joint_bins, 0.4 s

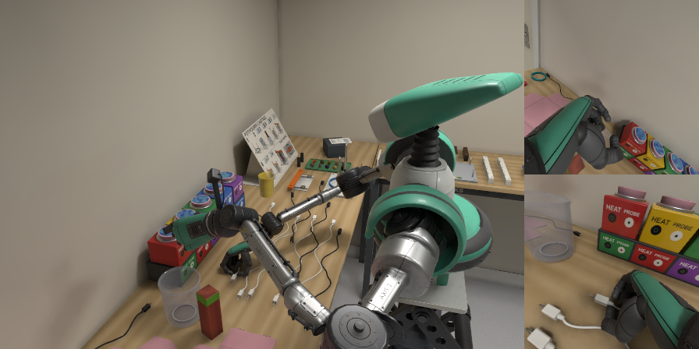R joints 49 29 -72 82 36 -39 65, 548 0 -4, -2 44 -90, 100 7 1, 6, tips 18 31 105, 18 62 107, 6 43 74, -10 40 65, -21 39 59. L joints 54 78 -41 121 58 -49 116, 546 241 358, 50 -73 -46, -76 -63 17, 15, tips 18 -26 107, 17 -68 107, 6 -43 74, -10 -40 67, -21 -39 60. Torso joints 346. Base. Camera 53 972 895, 33 -84 -43, -94 -35 -4

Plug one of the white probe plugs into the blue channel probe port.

128 128 128 129 128 128 128 0 128 138 125 129 119 125 128 128 124 128 128 125 128 129 125 128 128 128 128 128 128 128 40 128 128 128 128 128 128 128 128 128 128 128 128 128 128 128 128 128 128 128
